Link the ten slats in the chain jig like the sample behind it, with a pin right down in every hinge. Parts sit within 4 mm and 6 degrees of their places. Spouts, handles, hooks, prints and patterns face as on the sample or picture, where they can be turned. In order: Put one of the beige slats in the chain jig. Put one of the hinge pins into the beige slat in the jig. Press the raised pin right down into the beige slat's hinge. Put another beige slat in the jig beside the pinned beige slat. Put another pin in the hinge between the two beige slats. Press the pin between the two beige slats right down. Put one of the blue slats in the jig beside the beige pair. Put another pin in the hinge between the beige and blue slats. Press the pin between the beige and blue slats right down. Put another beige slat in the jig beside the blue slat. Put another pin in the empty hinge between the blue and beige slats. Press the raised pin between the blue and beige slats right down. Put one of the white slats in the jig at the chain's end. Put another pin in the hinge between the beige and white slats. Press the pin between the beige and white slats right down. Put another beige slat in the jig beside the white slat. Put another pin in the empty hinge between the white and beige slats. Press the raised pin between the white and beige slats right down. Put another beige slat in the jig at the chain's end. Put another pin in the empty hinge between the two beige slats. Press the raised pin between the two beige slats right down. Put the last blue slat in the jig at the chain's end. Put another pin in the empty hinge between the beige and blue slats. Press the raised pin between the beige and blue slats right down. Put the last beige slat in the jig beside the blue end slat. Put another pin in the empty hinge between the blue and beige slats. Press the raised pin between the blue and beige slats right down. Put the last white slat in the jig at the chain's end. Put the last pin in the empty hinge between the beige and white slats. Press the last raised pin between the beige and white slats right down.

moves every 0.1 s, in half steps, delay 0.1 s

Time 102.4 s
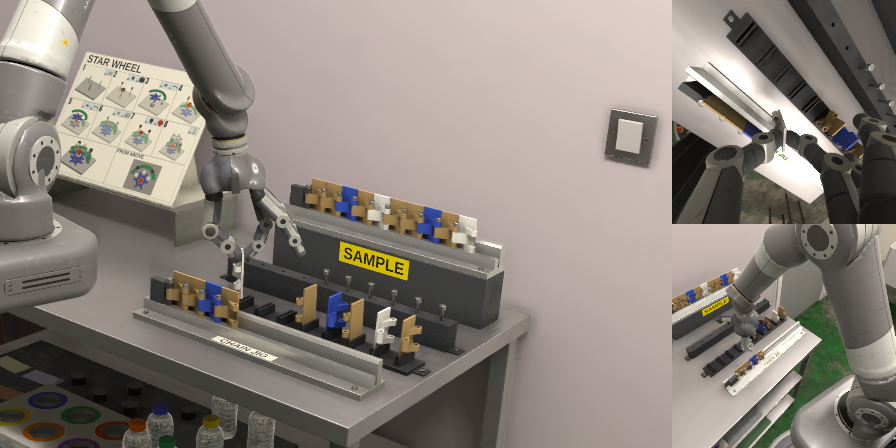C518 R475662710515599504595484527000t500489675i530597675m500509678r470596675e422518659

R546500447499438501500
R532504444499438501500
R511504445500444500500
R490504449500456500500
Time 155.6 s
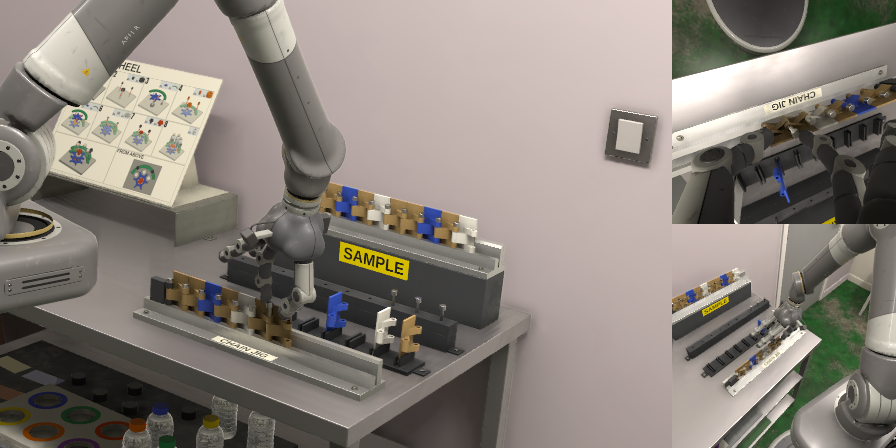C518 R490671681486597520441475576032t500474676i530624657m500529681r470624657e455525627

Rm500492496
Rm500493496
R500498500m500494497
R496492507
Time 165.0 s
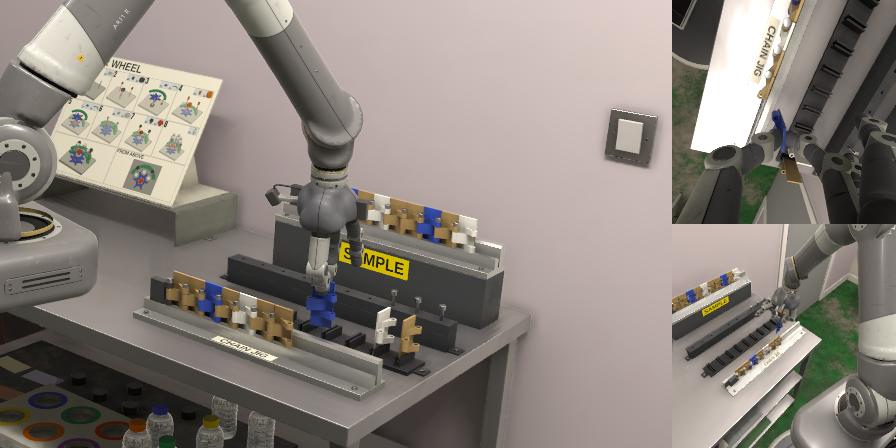C518 R508663682505599514539485591000t500488675i530598675m500508677r470596676e445521640

R477504467499528501500i500497501
R488502481497514500500
R496502493
R499502499500502500500
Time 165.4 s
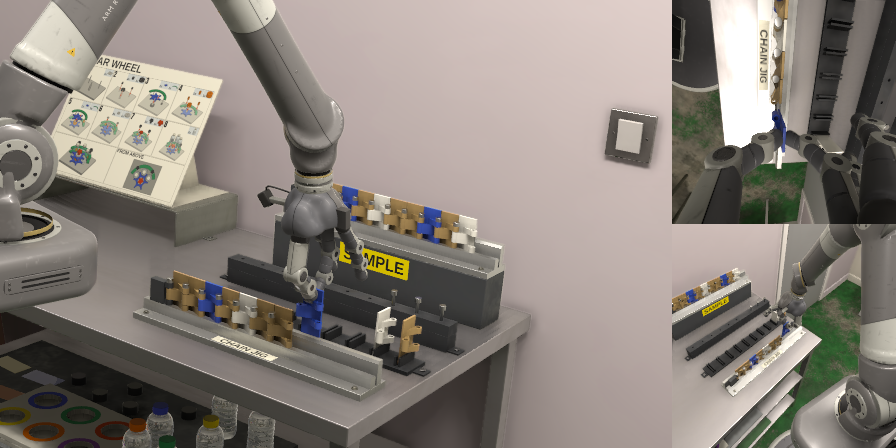C518 R504663675508599512556486582000t500488675i530595676m500508677r470595677e441519640

hold
R500500500
hold
hold
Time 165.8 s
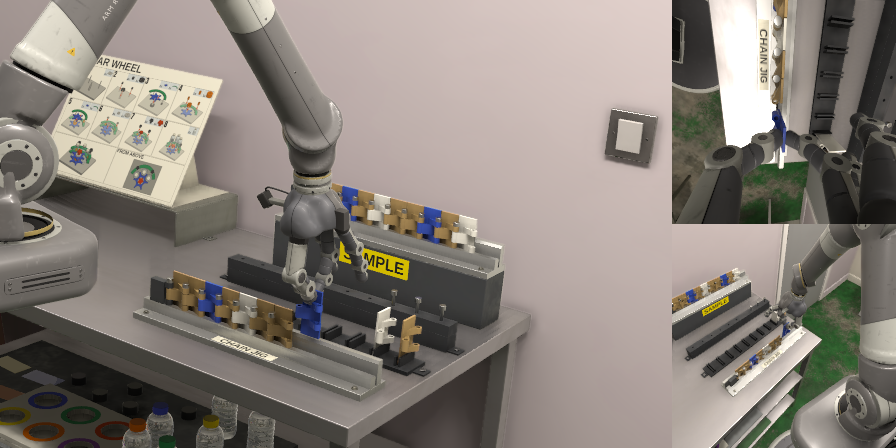C518 R504664675508599512556486581000t500488675i530595676m500508677r470595677e442519640

hold
R499504501
R500510503
R500516503
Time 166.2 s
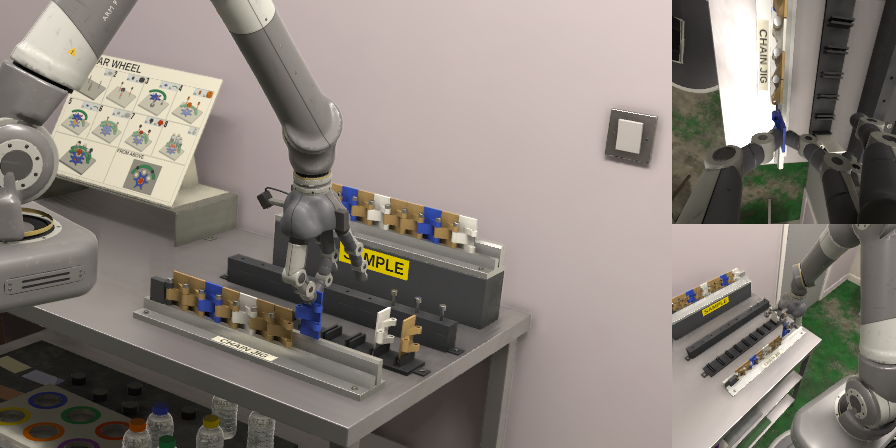C518 R504665676508599512556486581000t500488675i530595676m500508677r470595677e442519641

R500518500500500497500
R500520500
R499520501
R500522500
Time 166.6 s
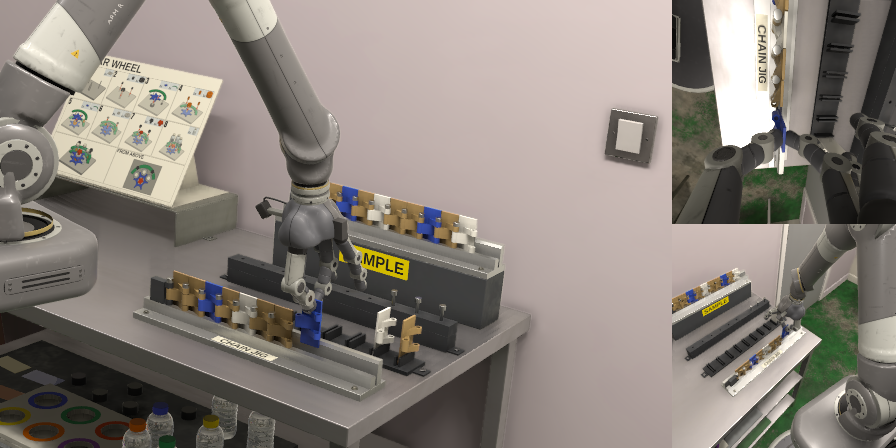C518 R504669676509599512556485581000t500488675i530595676m500508677r470595677e445521642

R500522500
R500520500
R500518500
R497516500
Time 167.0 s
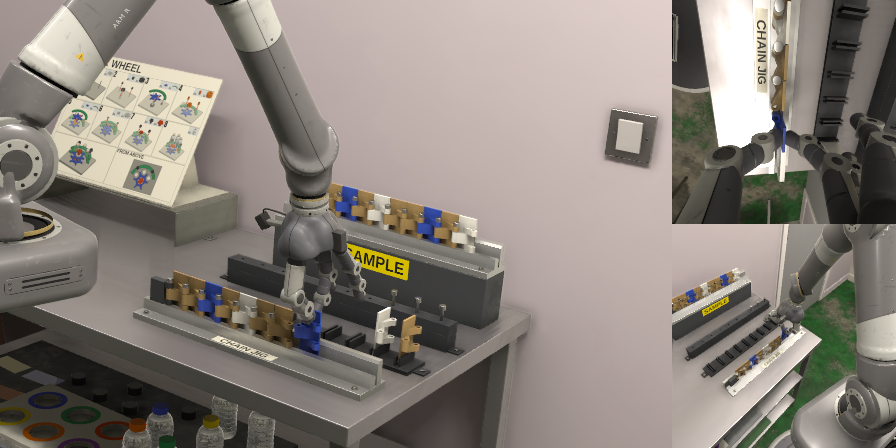C518 R504674676509599512556485581000t500488675i530595676m500508677r470595677e448523643

R499510501
R497504503
R493502504
R491500505
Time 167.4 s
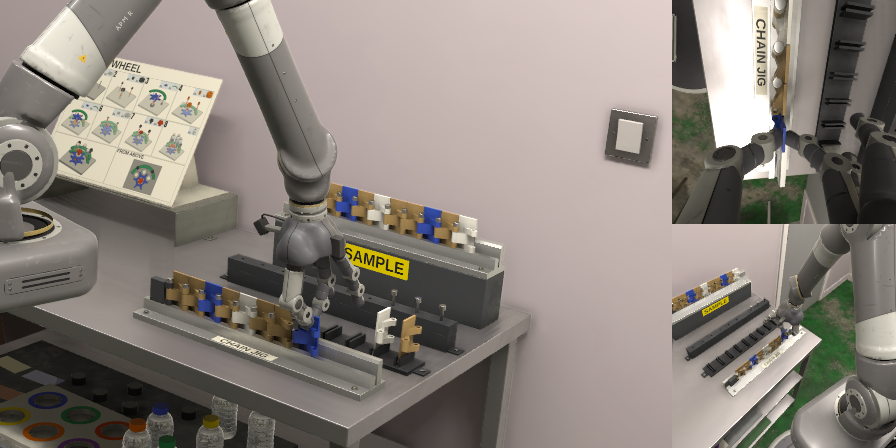C518 R503675676509599512556485581000t500488675i530595676m500508677r470595677e448524644

R490500507
R490500507
R490498507
R493498504
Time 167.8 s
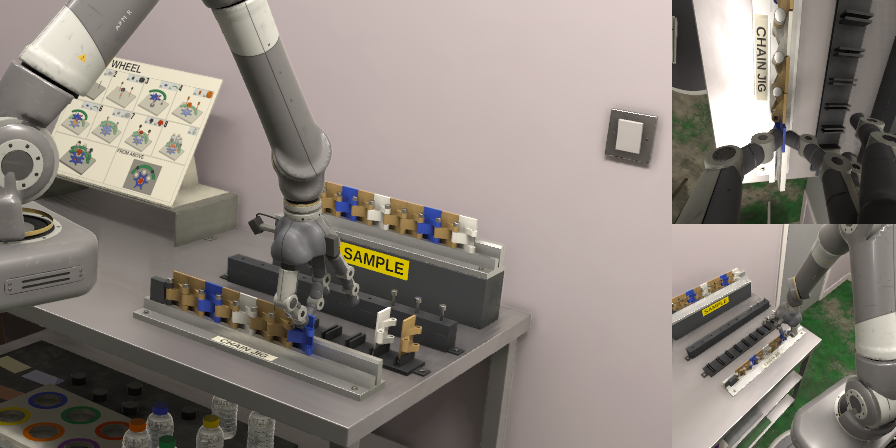C518 R501675678509599512556485581000t500488675i530595676m500508677r470595677e447524645

R494500503
hold
hold
R500498500
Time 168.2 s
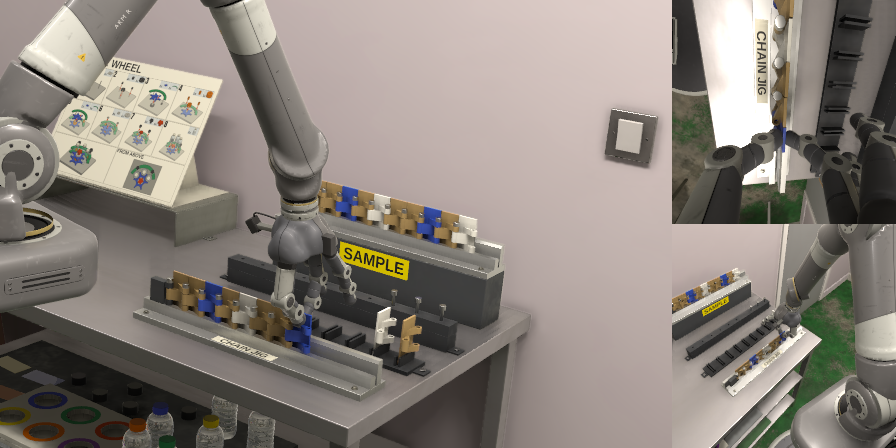C518 R500675678509599512556485581000t500488675i530595676m500508677r470595677e447523645

hold
hold
hold
R500502500t500511495m500481491
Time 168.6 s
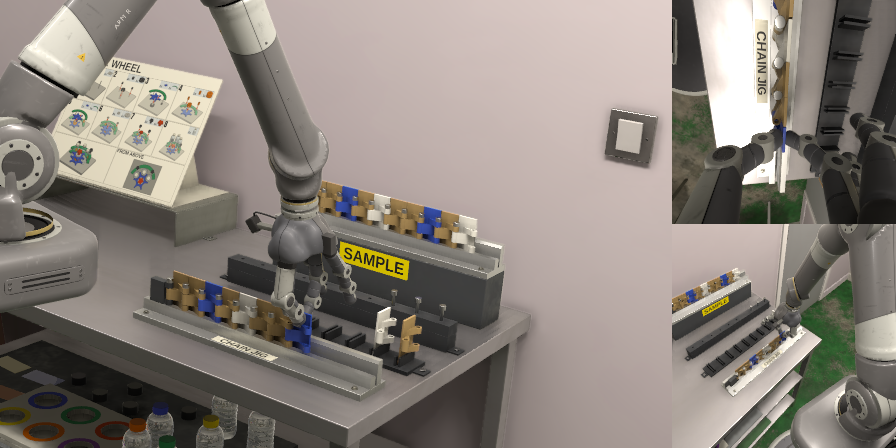C518 R500675678509599512556485581000t500488675i530595676m500508677r470595677e447523645

Rt500499500m500499500
R500500500t500498500m500501500
R500494500t500498500m500502500
R500484500t500497499m500503499
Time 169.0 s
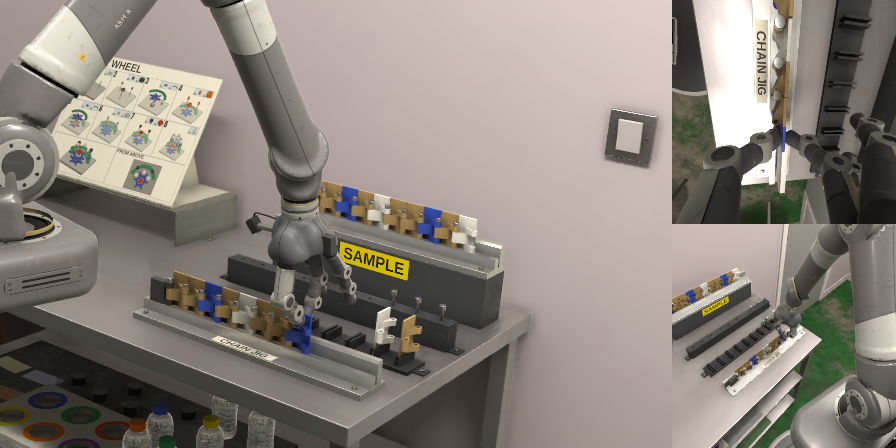C518 R500675678509599512556485581002t500485675i530595676m500511678r470595677e447523645

R500472500500498500500t500492500i500509496m500509500r500508496
R504458504499494501500t500488501i500519490m500512500r500517491
R514452514499488501500t500492501i500520489r500517490
R529468533499472501500i500516489r500514491
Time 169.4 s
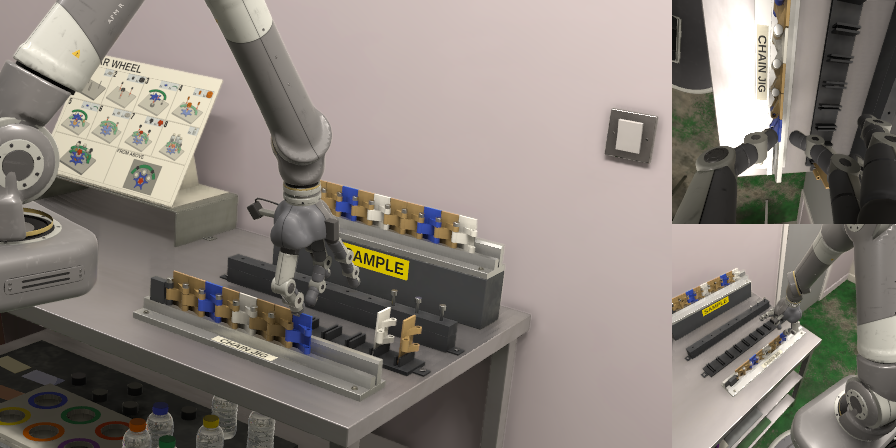C518 R501666680508599512552485584021t500476676i530611668m500521678r470610669e442520643

R546488550499458501500i500511491m500502500r500507495
R561500563497446503500i500505496r500508494
R566502572496438501500r500505496e557550528
R568504576497434500500r500505496e557556531
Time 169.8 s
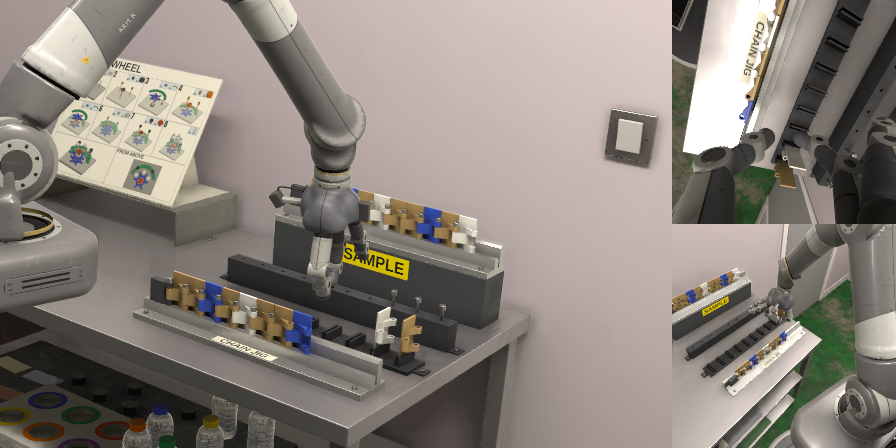C518 R513665693502599512515488598024t500475676i530618663m500523678r470617663e452528647

R568504576497436500500i500505496r500505495
R569502575499436499500i500505496r500506494
R569502575499436499500
R566502575497436497500r500505496
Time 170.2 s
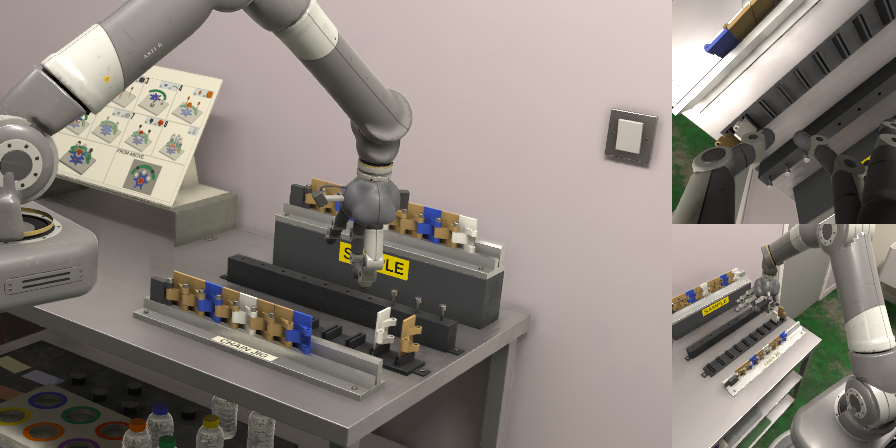C518 R528666710496600509466491594024t500475676i530623658m500523678r470619662e465543653

R564504572499438496500
R553514560500450497500
R542528543500464497500r500504496
R524542525500480497500
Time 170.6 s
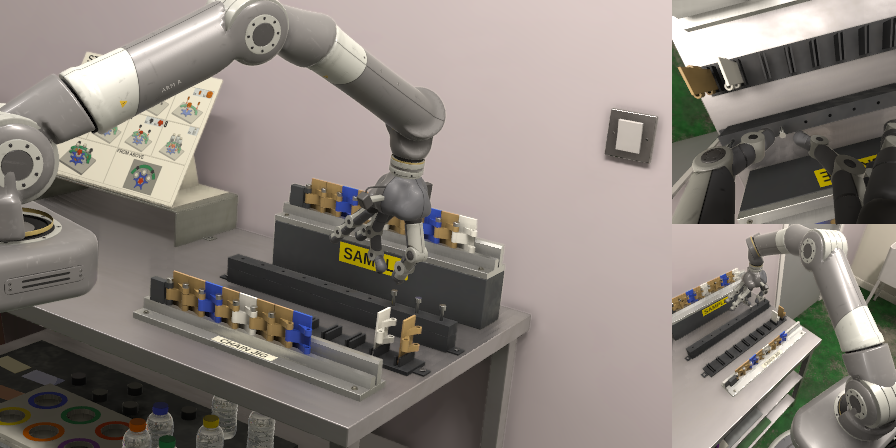C518 R540669723494600505433492574024t500475676i530625657m500523678r470623659e473562661

R511548509500492497500
R504536502r500504496
R503518500501500499500
R500506500
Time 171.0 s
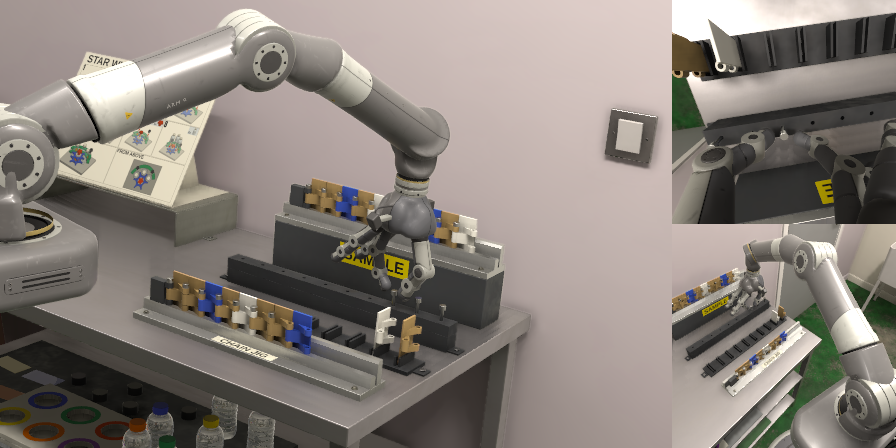C518 R541677724495600505430493571024t500475676i530625657m500523678r470621660e475568663

hold
hold
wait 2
R500500500t500505500m500495500r500503497
R500502500
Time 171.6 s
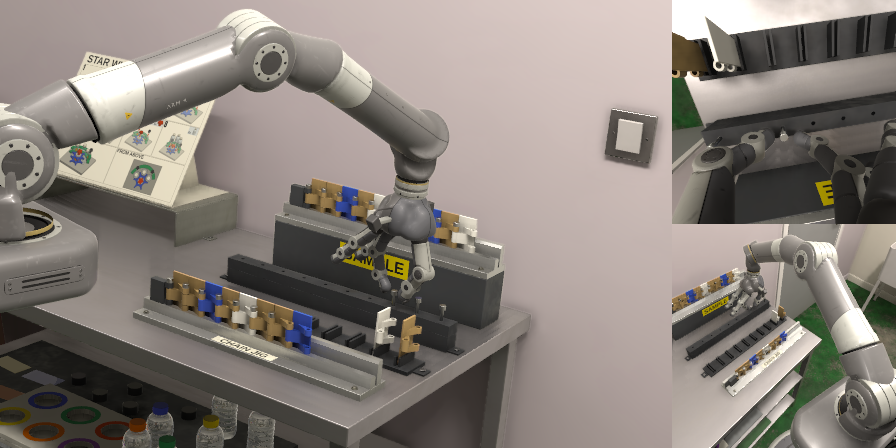C518 R541677724495600505430493571024t500475676i530625657m500523678r470621660e475568663

Rm500495500
R500502500t500505500m500495500
R500502500t500505500m500495500
R500502500m500495500
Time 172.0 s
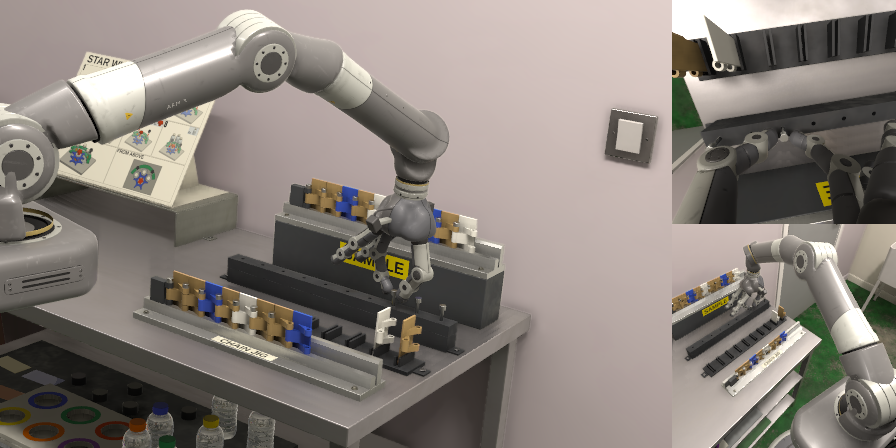C518 R541678724495600505430493571012t500481676i530625657m500517678r470620661e475568663

Rt500505500m500495500
R500498500t500502499i500499501m500495498
R500492500t500505497i500495504m500490495r500500499
R500482500t500508496i500493506m500485493r500496503
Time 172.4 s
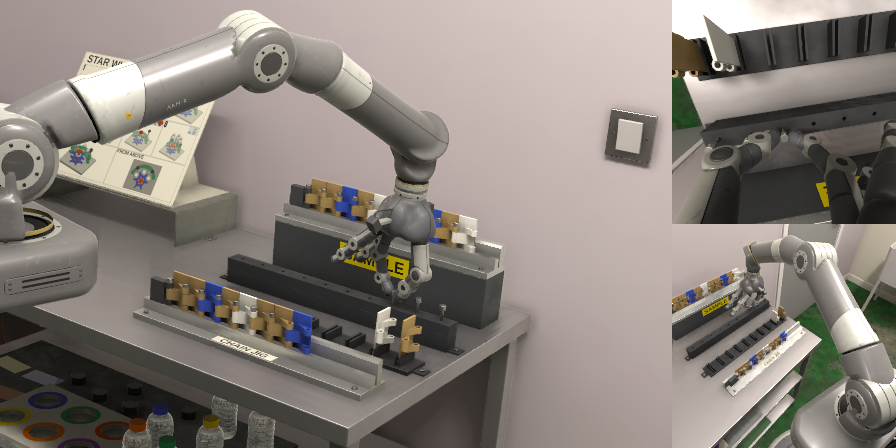C518 R541678724495600505430493571008t500483676i530624657m500515679r470620661e475568663

R499460499i500493506r500493505
R496440496t500509497i500492506r500494504
R483428486501502501500i500492506r500497502
R468432470501504501500i500492506r500500499
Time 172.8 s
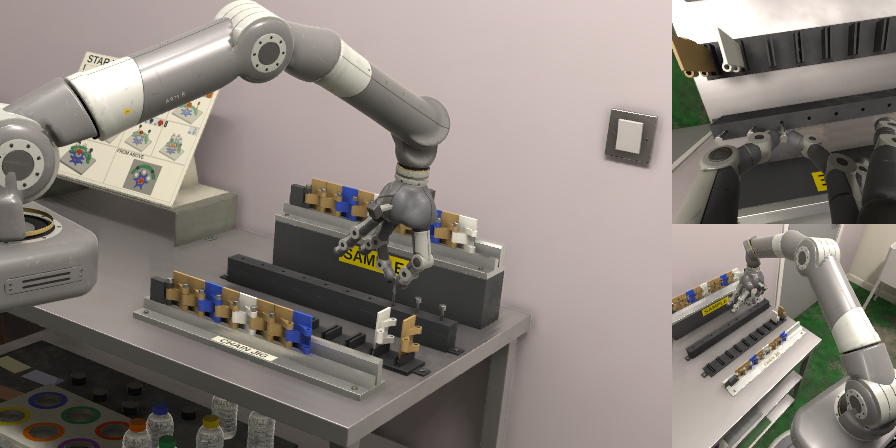C518 R540668723495600505430493572007t500484675i530615665m500514678r470607671e472559660

R449454449500504500500i500492505r500502499
R431478436500504500500i500492505
R422492428500506503500
R418496423500508503500i500494503
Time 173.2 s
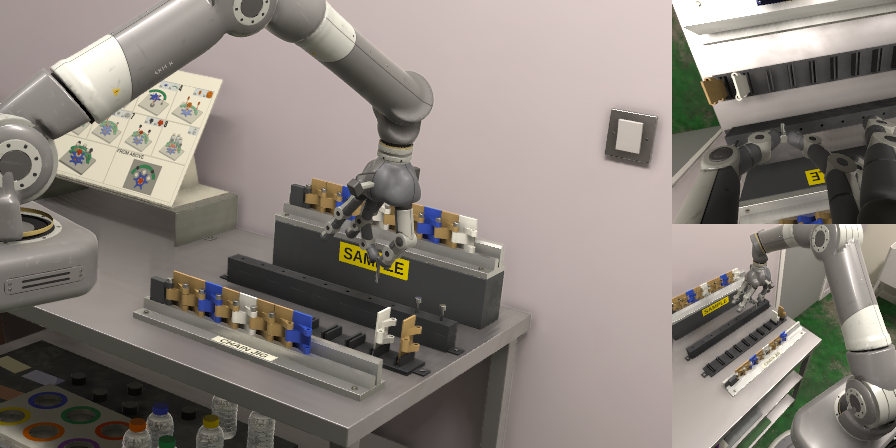C518 R528659712496600507433492574006t500484675i530606671m500514678r470606671e464540650

R418498421500508503500
R417498422501506501500
R417498422501506501500i500495502
R421498423500506503500
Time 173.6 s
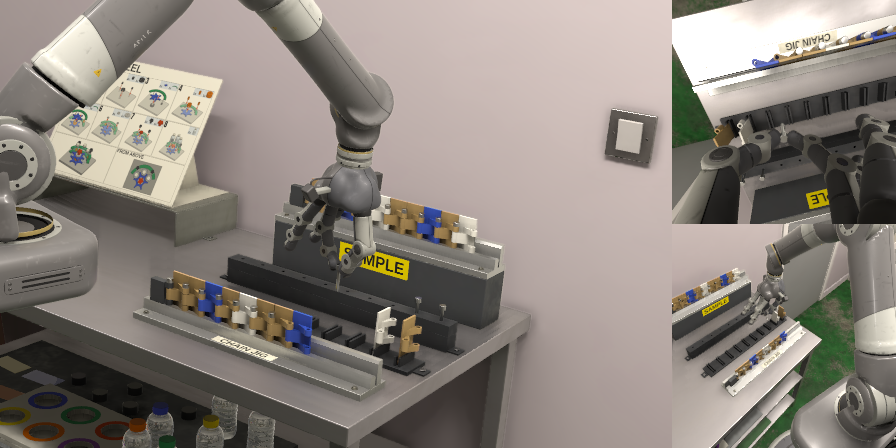C518 R510659694496600508437491577006t500484675i530600674m500514678r470608671e452525639

R433504434i500495502
R450508445499502501500
R471510464
R485506481
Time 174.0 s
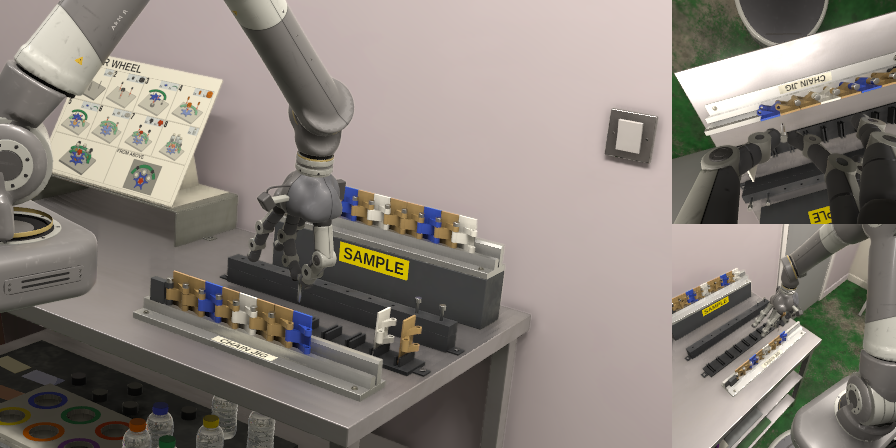C518 R497660681496600508439491579006t500484675i530595676m500514678r470608671e445519633

R493504493
R499502499499500501500
hold
hold
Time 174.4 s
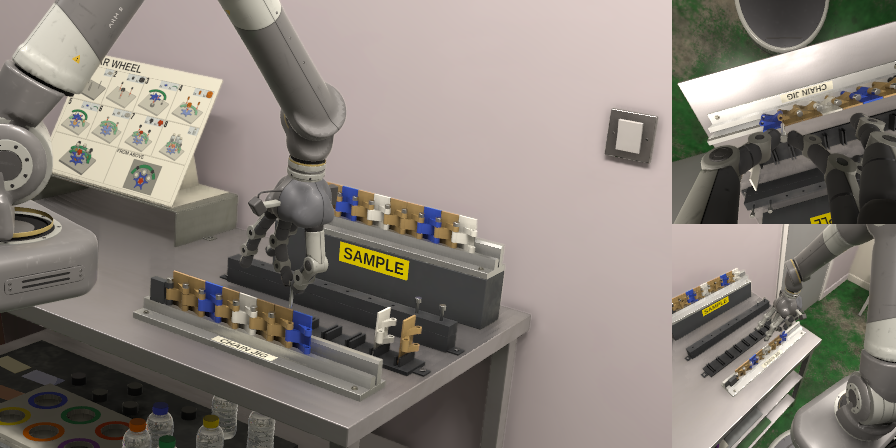C518 R495661679495600508439491579006t500484675i530595676m500514678r470608671e445519633

hold
R500504500496500498500
R500512503494500497500
R500520503496500498500
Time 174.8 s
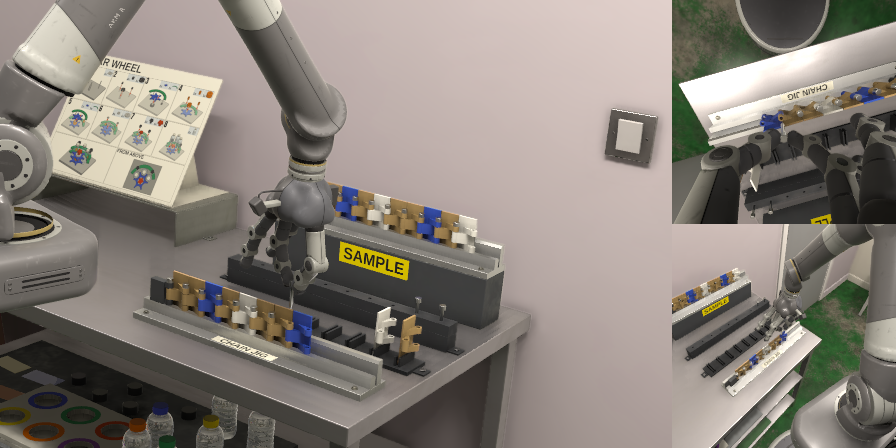C518 R495661679496600506439493579006t500484675i530595676m500514678r470608671e446520635

R500522500
R501520499
R499516499
R500512500
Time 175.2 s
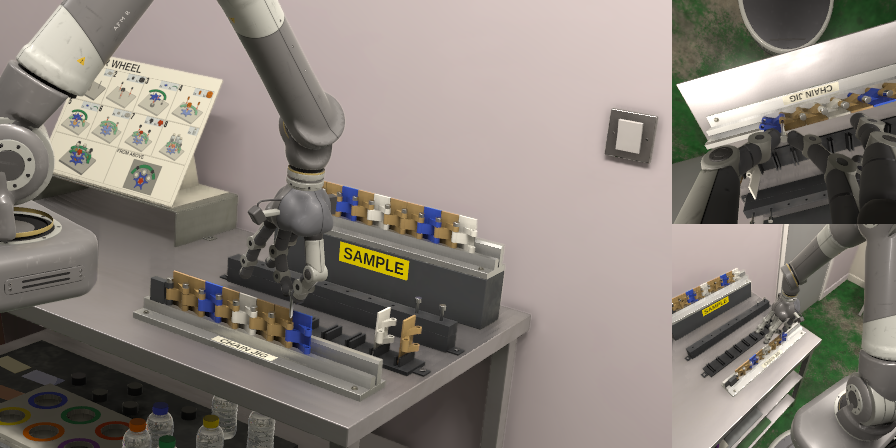C518 R496666679496600505439494579006t500484675i530595676m500514678r470608671e448522636

R500510500
R500508500
R500506500
hold
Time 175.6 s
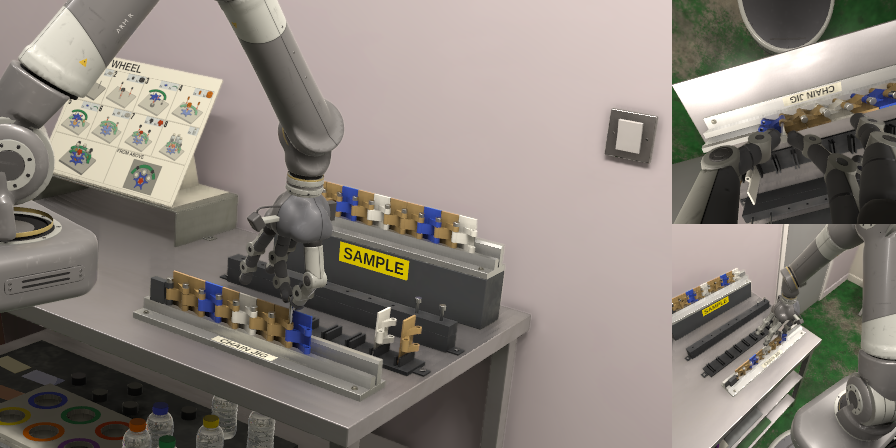C518 R496668679496600505439494579006t500484675i530595676m500514678r470608671e449522637

hold
hold
R499504499t500504498m500493497
Rt500501500m500499500
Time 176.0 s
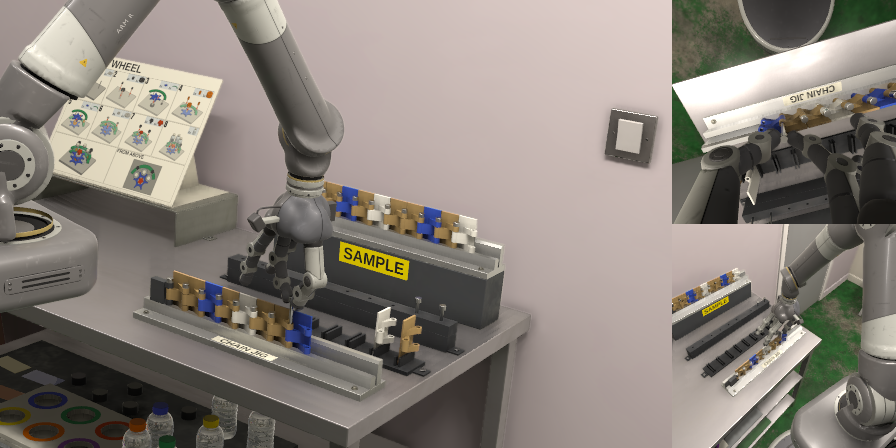C518 R496668679496600505439494579007t500484675i530595676m500514678r470608671e449523637

Rt500498500m500501500
R500498500t500497500m500502500
R501488499503500503500t500496500m500503500
R502478496507500504500
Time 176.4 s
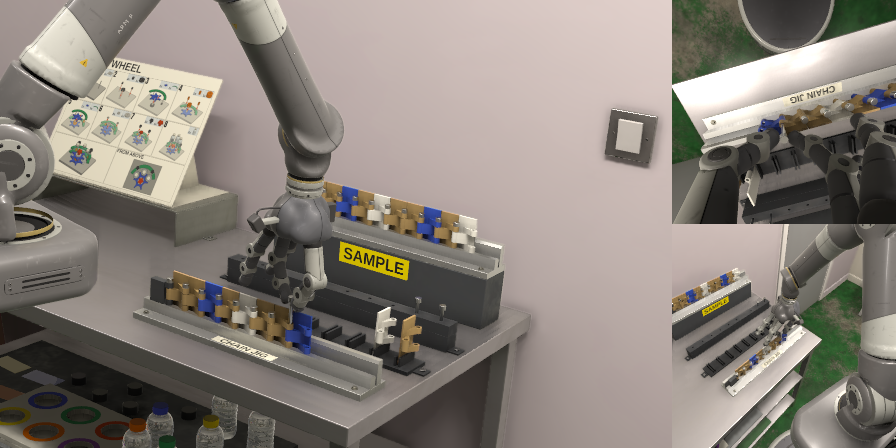C518 R495667679495600505439493579012t500481676i530595676m500516678r470608671e449522636

R506476489510500507500i500504498m500502500r500502499
R509480483511500509500i500511494r500506496
R512490480511500509500t500499500i500517491m500501500r500511492
R510500482511500509500i500516490m500501500r500512491
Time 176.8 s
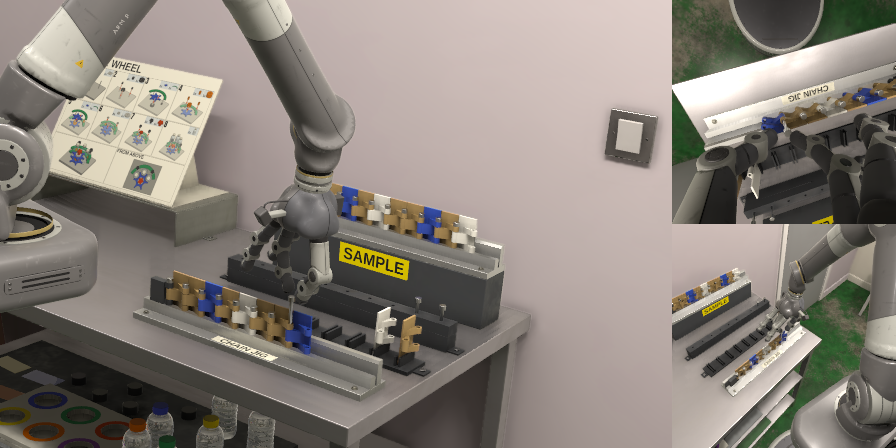C518 R497663676490599513440483578016t500479676i530605671m500518678r470613667e450522628

R506506489i500515490m500501500r500511491
R503510494503500503500i500513490m500501500r500506495
R499512499r500505496
R499514499i500506495
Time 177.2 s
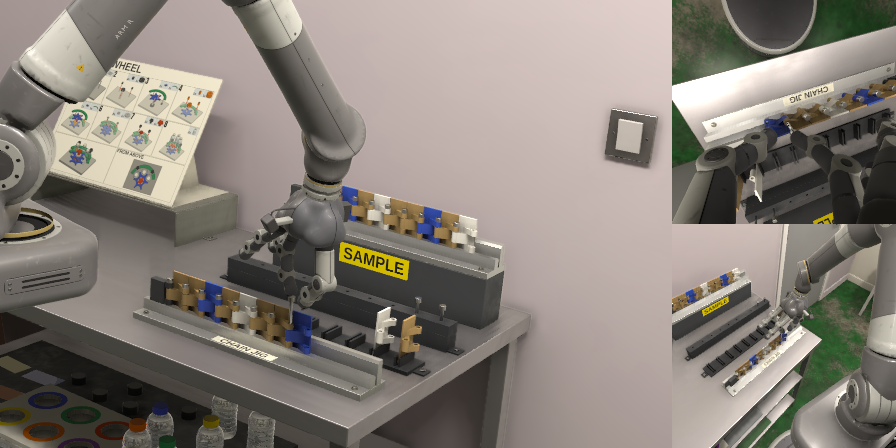C518 R498665675487598516440479578017t500479676i530621660m500519678r470622659e453523626

R497522497r500502498
R497530497m500501501r500502498
R499534499
R499536499m500502502r500503497
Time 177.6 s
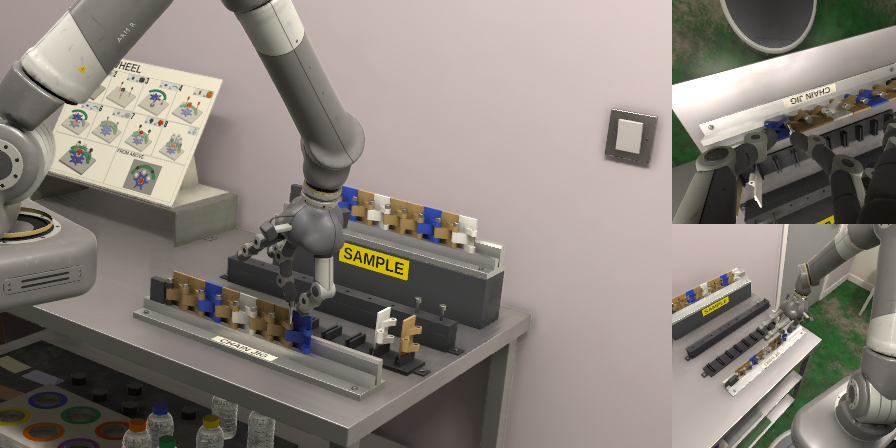C518 R498668674487598517441478577015t500479676i530624658m500517676r470622660e456525626

R497536500m500504503
R496538498m500505504
R497538500m500506505
R499536499m500506505r500504496
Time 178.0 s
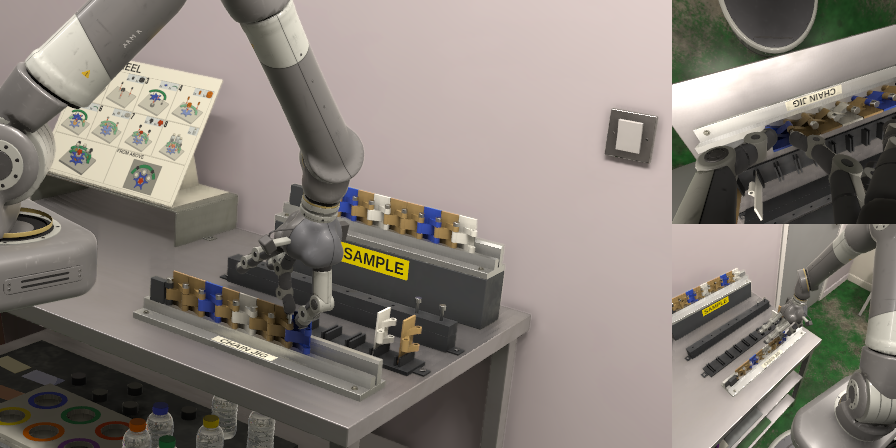C518 R498674674487598517441478577016t500479676i530624658m500518677r470622660e459528626

R499530499
R499526499m500506504e510510516
hold
Rm500506505
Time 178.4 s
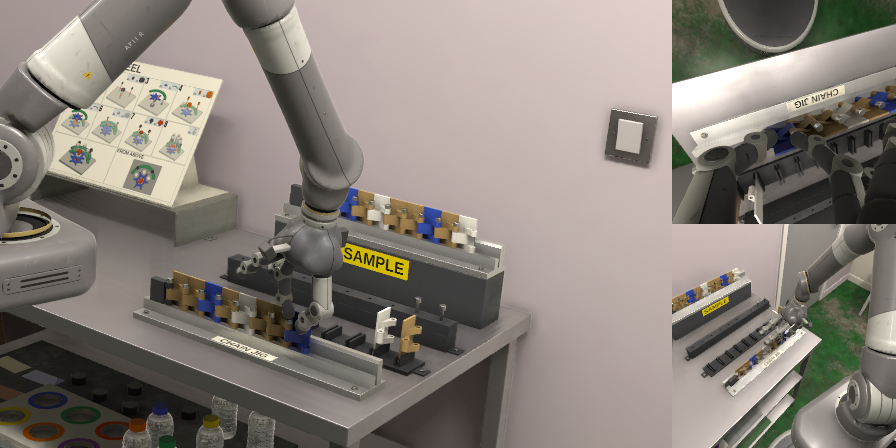C518 R498675674487597518441477577017t500479676i530624658m500519676r470622660e460529627

hold
hold
R499510501m500506506
R499492501
R503468503
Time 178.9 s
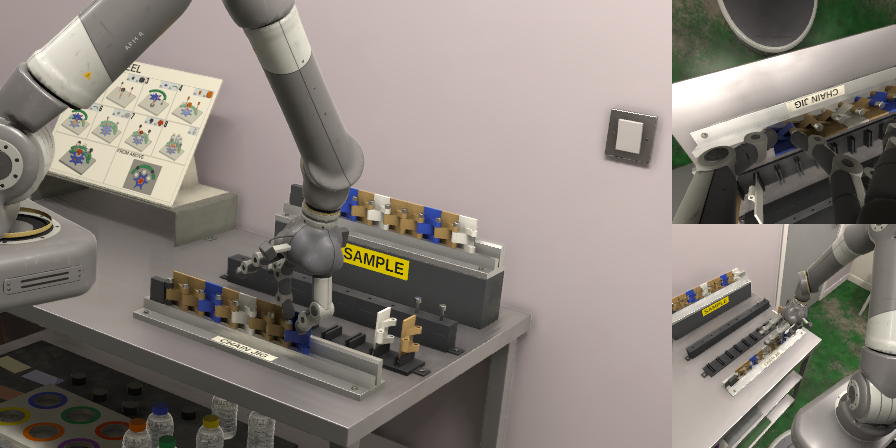C518 R498674674486597518441478577018t500479676i530624658m500520679r470622660e459528626

R514446506496498498500m500501500
R545454509497490497500m500496497
R576480516499484499500m500495496
R601496522497482500500
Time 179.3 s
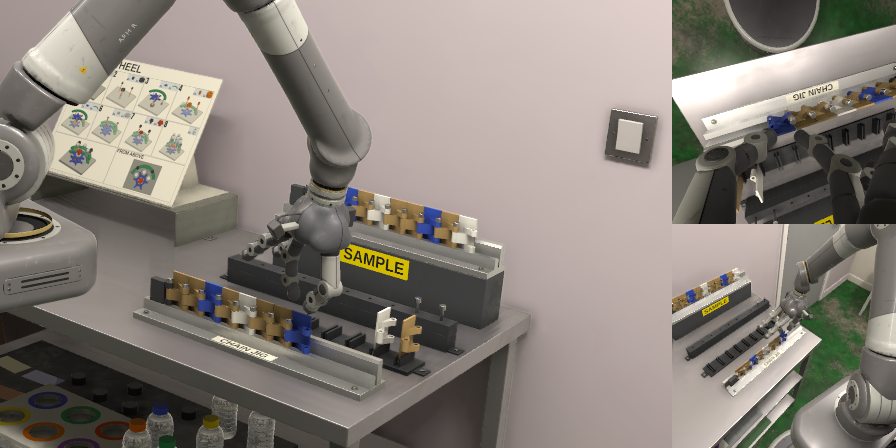C518 R504665676487598515437480575020t500479676i530624657m500522680r470622660e458527627

R613500525497480497500i500501499
R615500528497478494500
R614502526499478496500
R601510522497480497500
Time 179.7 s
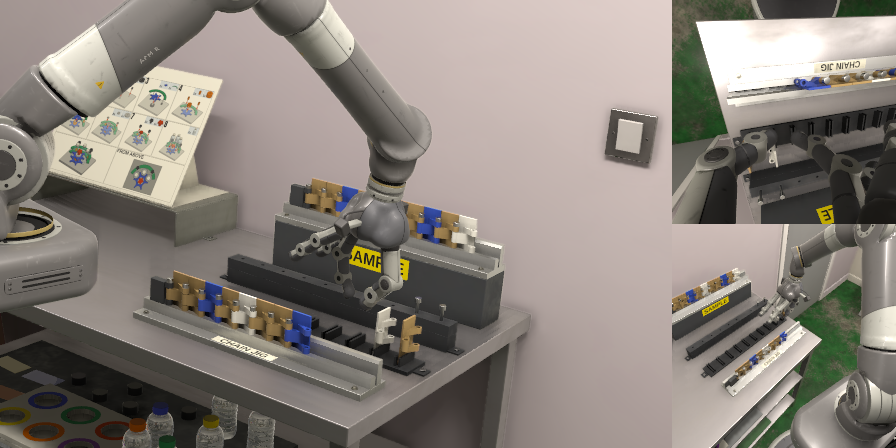C518 R529665681486598511425482564018t500479676i530624657m500520678r470622660e472542632

R584518519499484496500
R553532512499490496500
R524546505
R508540503
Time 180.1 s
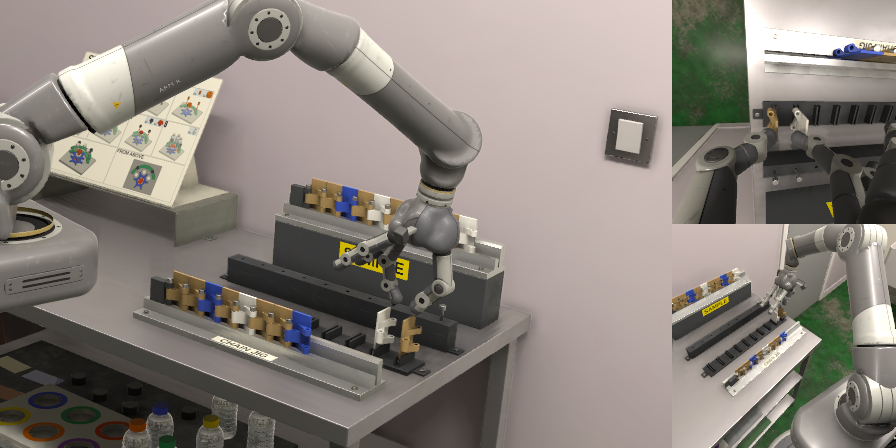C518 R544671684486599508419484556018t500479676i530625657m500520678r470622660e479555637

R501522501
R499508501
hold
hold
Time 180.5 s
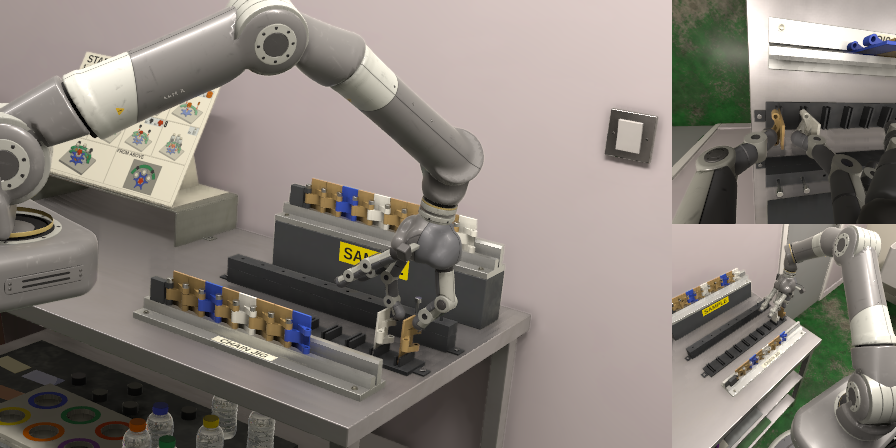C518 R545675685487599509419484556018t500479676i530625657m500520678r470622660e480556637

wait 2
Rt500505500m500495500r500503497
R499502499501498499500
Rm500495500
R500502500t500505500m500495500
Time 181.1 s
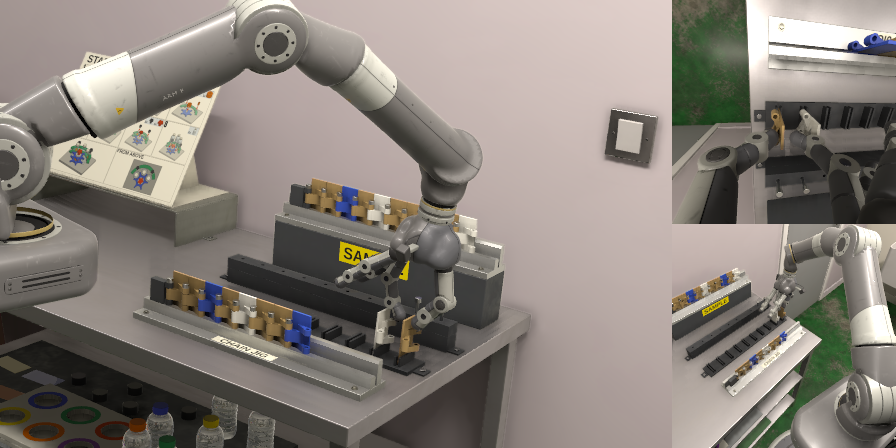C518 R545675685487599509418484555011t500482676i530625657m500516678r470621660e480556636

Rt500505500m500495500
R500504500t500505500m500495500
Rt500505500m500494500
Rt500503498i500499501m500494497
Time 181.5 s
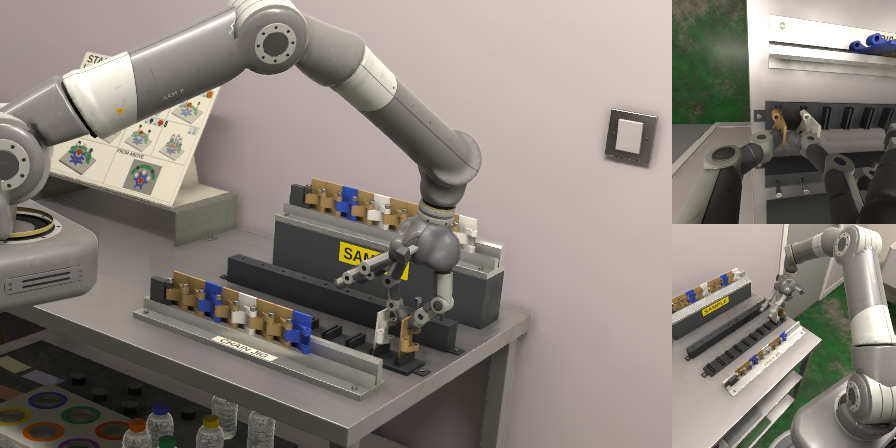C518 R545676685487599509418484555002t500487676i530625657m500512679r470621661e480556637

R500494500t500511495i500496504m500480490r500501499
R500484500t500520489i500493506m500468481r500497502
R500462500500502500500t500522488i500493506m500466479r500493505
R499444496500504500500t500523488i500492506m500466479r500493505
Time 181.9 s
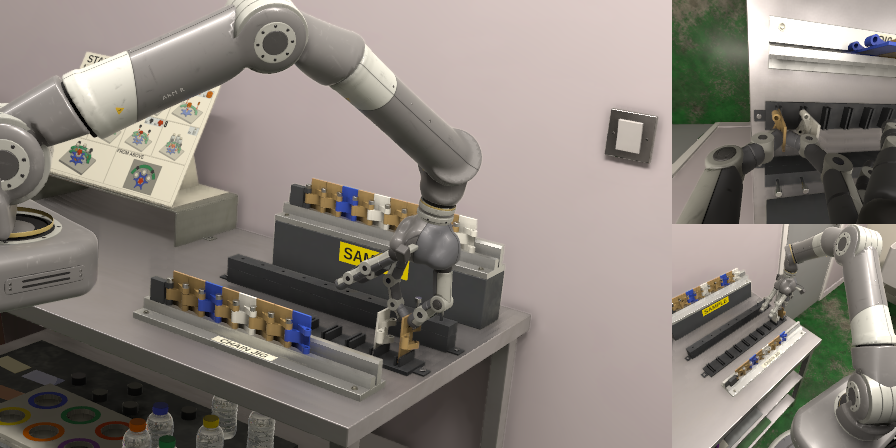C518 R545674685487599509418484556000t500488675i530620661m500509678r470616664e479554636

R489446483500514500500t500522489i500492506r500496503
R478460468500528500500i500492506r500499500
R464476451499546501500i500492505r500501499
R452486444500564503500i500492505r500501499
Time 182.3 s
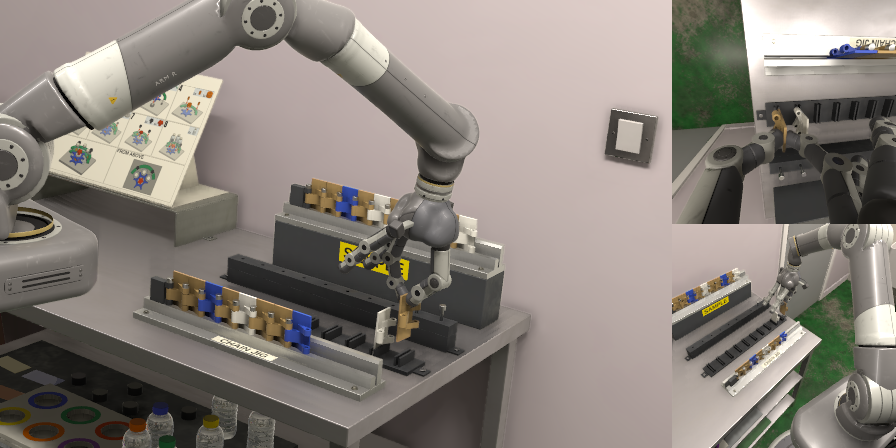C518 R542663680490599511428485568000t500489675i530611668m500509677r470606671e472543632

R443496455501574501500i500492505
R440500475500578500500i500492505
R438502490499580501500i500493504e443448521
R438502496499582501500
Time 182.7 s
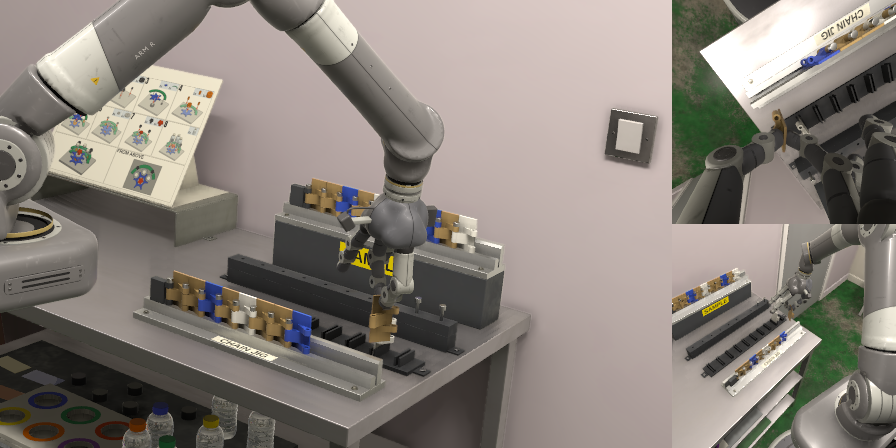C518 R529663672497599516476484596000t500489675i530602673m500509677r470603673e460530631

R439502495499582501500
R441502493499578501500
R449500496499566501500
R460500499499552501500i500498500
